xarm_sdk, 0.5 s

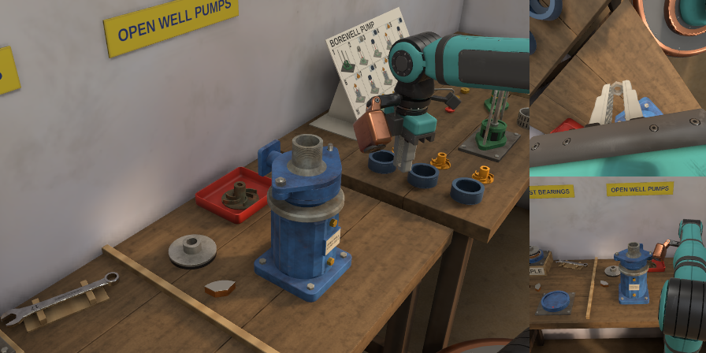R 361 -223 914, 0 -1 -100, -63 78 -1, 16. Camera 348 779 1480, 25 -81 -53, -96 -29 -1
arm.set_servo_cartesian([361.5, -223.0, 914.2, -179.5, -0.1, -141.3])
arm.set_gripper_position(124)

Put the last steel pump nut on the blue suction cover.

arm.set_servo_cartesian([449.1, -155.8, 1003.7, -179.9, -0.2, -90.3])
arm.set_gripper_position(3)
